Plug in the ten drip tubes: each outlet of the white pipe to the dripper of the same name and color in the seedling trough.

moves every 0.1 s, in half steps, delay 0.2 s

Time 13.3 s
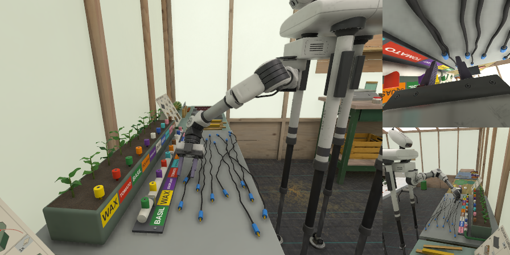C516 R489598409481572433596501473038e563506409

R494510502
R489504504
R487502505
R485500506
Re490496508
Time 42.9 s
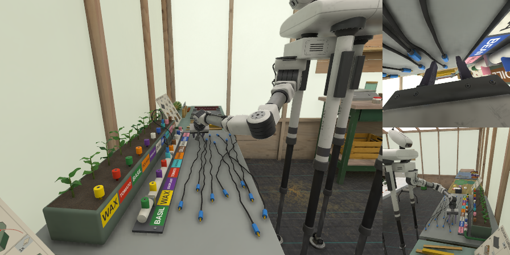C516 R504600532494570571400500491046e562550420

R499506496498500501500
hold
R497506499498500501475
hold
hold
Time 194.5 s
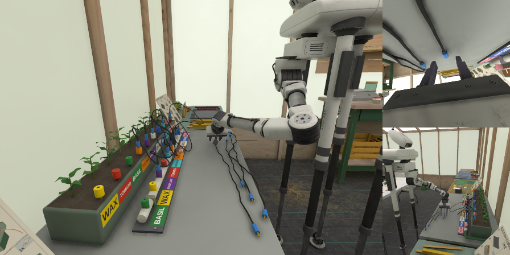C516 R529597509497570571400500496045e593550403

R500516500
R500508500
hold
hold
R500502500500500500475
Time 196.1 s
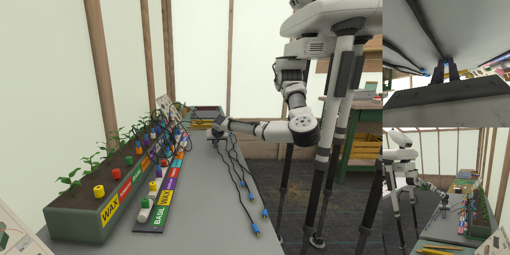C516 R529602508497570571400500496013e594553404

R490442478480514499500e448432487
R482436464472518500500
R475436450467522502500
R469442441467522504500
R465448436468524506500
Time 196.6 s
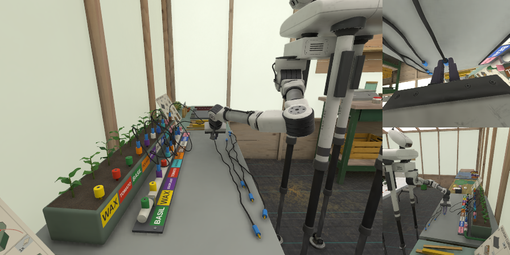C516 R527592504502579561400500504013e585541402

R464454432468524506500
R461462429466522506500e468424506
R459466425467522508500e473424508
R458470426467524510500
R457474424468524512500
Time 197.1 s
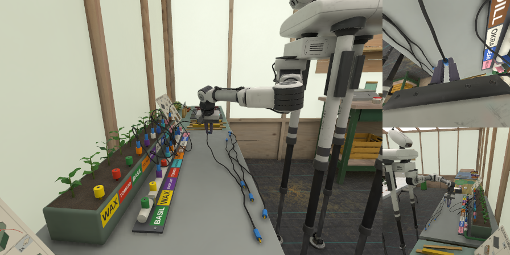C516 R518579488509593535403500524013e575520403

R455476425469522514500
R455480425469522514500
R453482426470522516500e498454505
R451484425470522518500e501458504
R451486425471524519500e505464502
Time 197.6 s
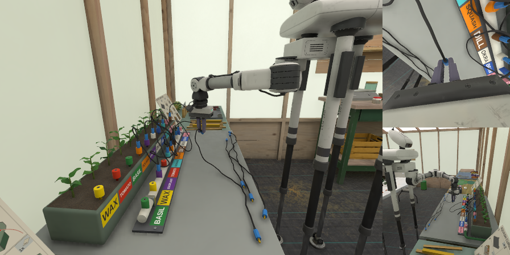C516 R507572469503600506410500544013e571507404

R449490427473524519500e505472502
R447492428474522521500
R446494429474522521500
R444498431474522522500
R441500434477524524500e511494496
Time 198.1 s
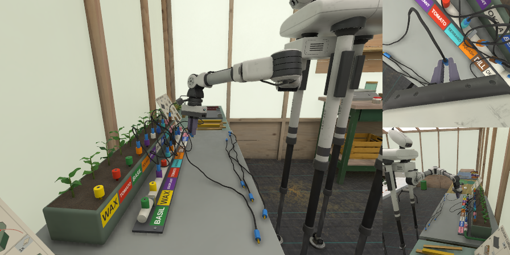C516 R493568448483597480422499563013e573498405

R439506435477524525500e514500493
R438508438477524525500e511504494
R437518445478522527500
R435526452480522527500
R443534468486520525500
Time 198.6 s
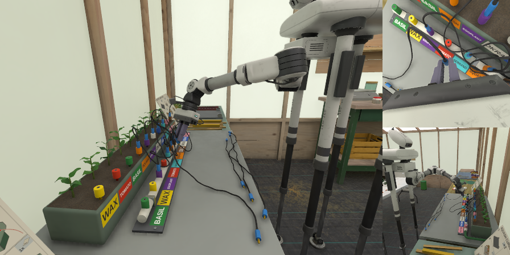C516 R480569432461586468435500576013e575497404

R455536483489518521500
R473530495493512515500
R487522500495506510500e499518498
hold
R501504502
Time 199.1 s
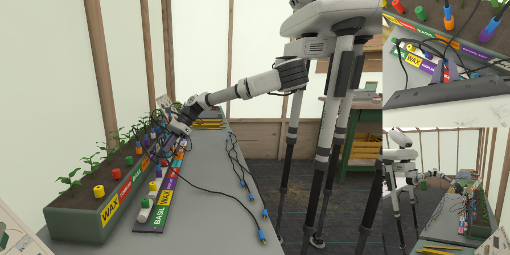C516 R467577424440572465449499586013e575507402

R501502502
hold
hold
hold
R501510502498502501500
R501522504497502503500
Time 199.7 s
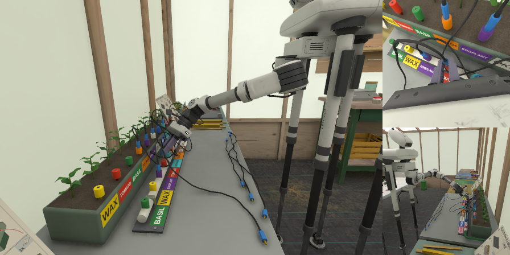C516 R466578425439571465449499586013e575507402

R501524504
R500516500
R499512498
R500512500
R500514500
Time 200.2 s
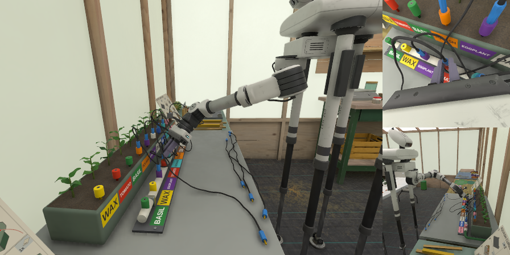C516 R466582425437569464450499586013e575511402

R502518499501500497500
R500524500
R500528500502500495500e494506502
R500532500504500494500e492504501
R500538500505500492500
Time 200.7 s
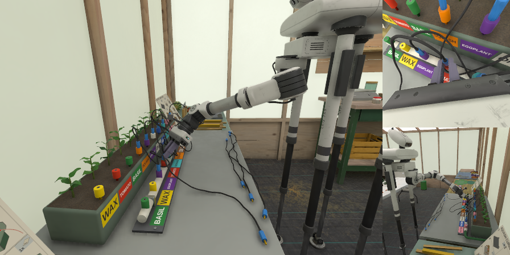C516 R467583425437569464450499586013e574512402

R500540500
R500540500
R503536501504500492500
hold
hold
R502526499502500495500
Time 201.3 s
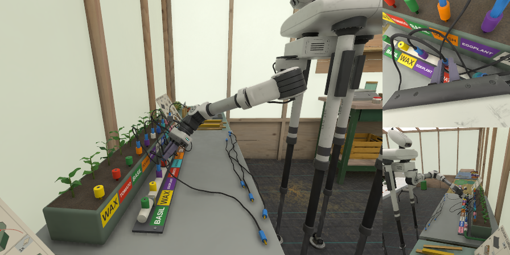C516 R466585425438570464450499586013e574512403

R502514499501500497500
R500506500
R500498500500500500500
R500496500
hold
hold
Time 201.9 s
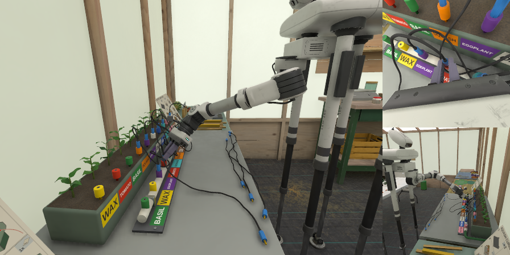C516 R466585425438570464450499586013e574512402

R500498500500500500514
R500500500
hold
hold
hold
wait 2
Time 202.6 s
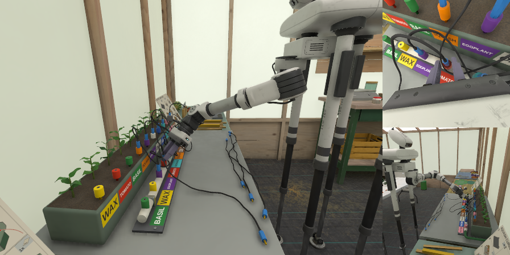C516 R466584425438570465450499586027e575512402

hold
R515482505500502500504e507480497
R527462509501504497500
R535438508505512492500
R538428505507522485500
R539424496509530478500
R541426489508532476500e554406501
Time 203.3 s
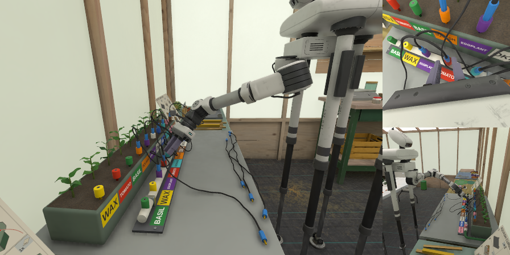C516 R472576427438573470455499589030e582502400

R539428479507532474500e556426501
R540430470507532474500e555472492
R541436461505532474500e552492489
R545446453505532474500
R546454446503532473500
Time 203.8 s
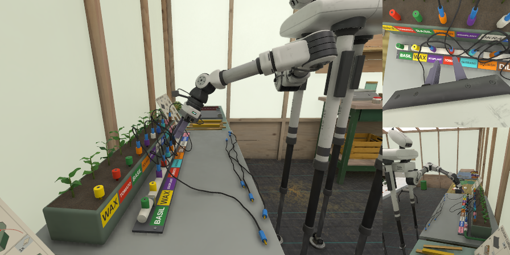C516 R482557422450586491481500598031e596488399

R549462441501534474500
R550472439499534475500
R550478434497534475500
R551484432495532474500
R551490432495532474500e499492503
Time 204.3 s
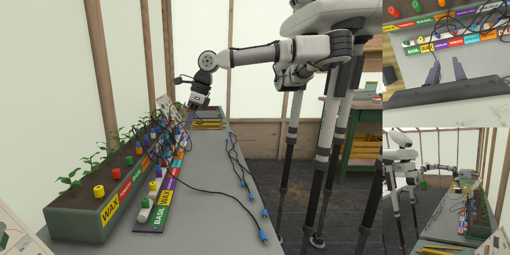C516 R494547410467594503507500600031e602488397

R551496430493532475500
R550500428491532476500
R548502429489532476500
R548506429489532476500e493494503
R548510429487532477500e493492503
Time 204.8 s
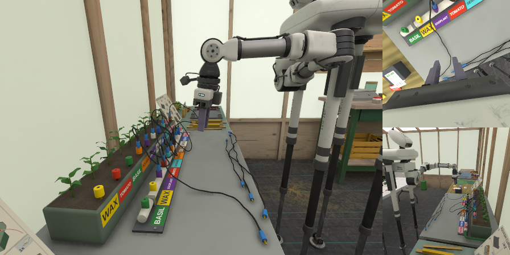C516 R507544392489599504536500593031e603487397

R548514429485532478500e494494502
R548518429486532480500e502500499
R547522431484532480500e504502499
R545528432482532481500e510502498
R544534435480534482500e512504498
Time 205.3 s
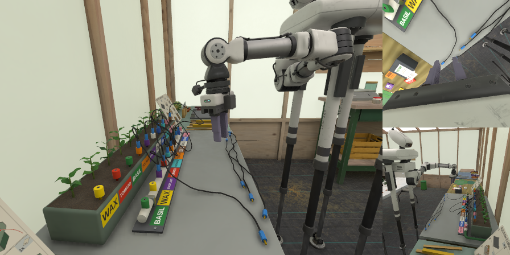C516 R519547374508599494561500579031e602487398

R543540437481534484500e516504496
R540546440482532485500
R537550444480532486500
R534558449479532489500
R530564455477534489500
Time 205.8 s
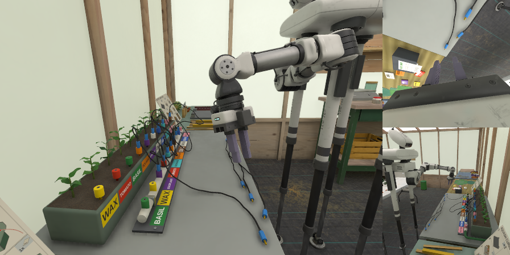C516 R532558356519594472583500556031e606489397

R525570459478532491500e519516495
R520574467478532491500e518518496
R517578472476532494516e515522494
R512582481474534495500
R508580486475532496500
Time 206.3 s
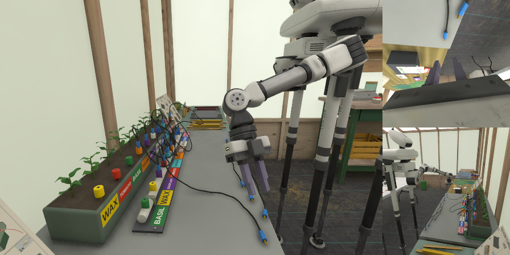C516 R539576345516584448595501530031e610494395

R504572494480528497500
R503558497485524499500
R500540500489516500500
R500524500494510500500
R498510501
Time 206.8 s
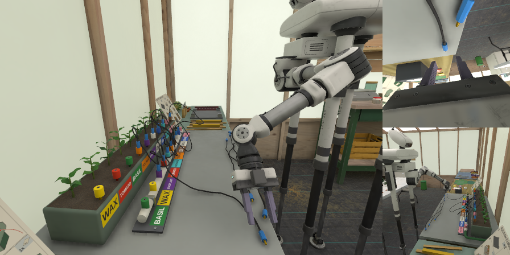C516 R541594342503573431600501506047e612502393

R502504499498502501500
R500500500
hold
hold
hold
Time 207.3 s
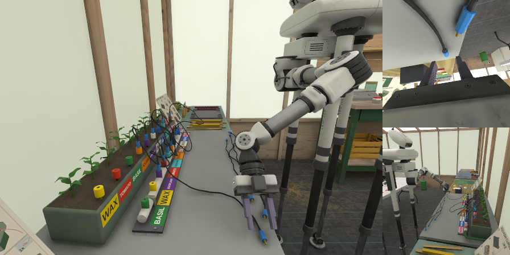C516 R541596342501571430600501503047e613503393

R503506501500500500479
R506514500499502498500
R504524500
R503526501
R499524503
R500516500
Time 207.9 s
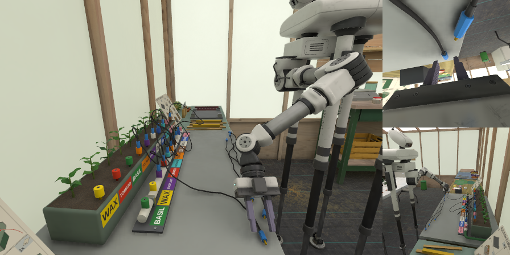C516 R541598342501571429600501502029e613505393

R500510500
hold
hold
R500504500502500499475
hold
hold
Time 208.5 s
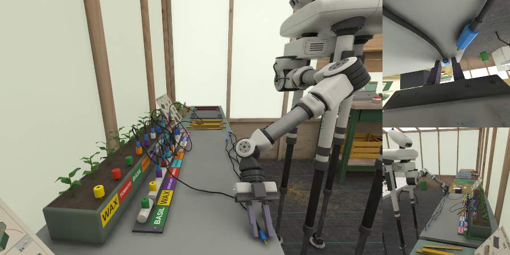C516 R541602342501570429600501502026e612507393

hold
hold
hold
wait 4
R503486501504494500500e496484501
R502466499509488501500
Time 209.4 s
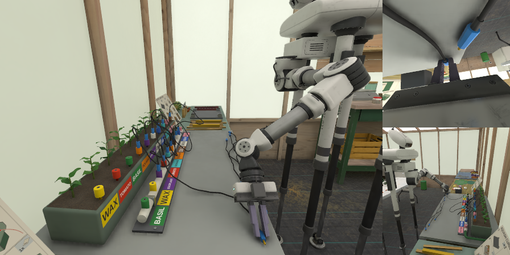C516 R541602342500571429600501501013e612507393

R496444500513480501500
R493436503520472501500
R485430506522468502500
R479430508523468504500
R474432512523468504500
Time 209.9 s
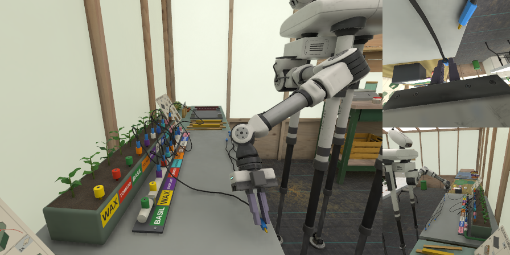C516 R539588343511580441598501520013e610500394

R471436513524468506500
R465440515522466509500e464484507
R461442515521466509500
R455442517521468509500
R453448517519468512500
